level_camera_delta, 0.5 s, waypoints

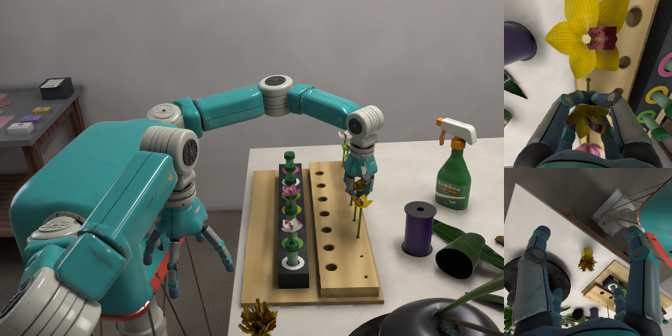R -150 559 715, 0 100 0, 20 0 98, 126, tips 0 -73 123, 72 0 123, 0 72 123, -72 0 123. L 221 744 1189, -6 100 5, -74 -1 -68, 5, tips 0 9 123, 7 0 124, 0 -9 124, -10 0 124. Base. Camera 869, -4 47 88, 100 7 0

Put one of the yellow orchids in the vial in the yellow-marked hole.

R499500500500500500500 L490434502500501500496t500489494i483500489m500516490r516500491 B500500500
